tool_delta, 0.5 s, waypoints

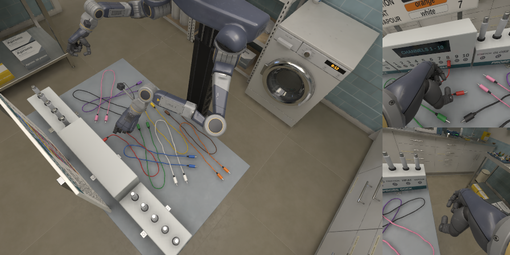R -479 855 839, 9 91 -41, -98 0 -21, 14, tips 17 26 106, 18 67 107, 6 43 74, -10 40 66, -21 39 59. L -240 904 478, -37 91 19, 41 -2 91, 9, tips 17 -30 106, 18 -65 108, 6 -43 74, -10 -40 66, -21 -39 60. Base. Camera 982, 9 88 47, 100 -10 0

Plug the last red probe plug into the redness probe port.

R500500500500500500501t500500500i500500500m500500500r500500501l500500500 L494510506495500518501t500500500i500500500m500500499r500500500l499500500 B500500500
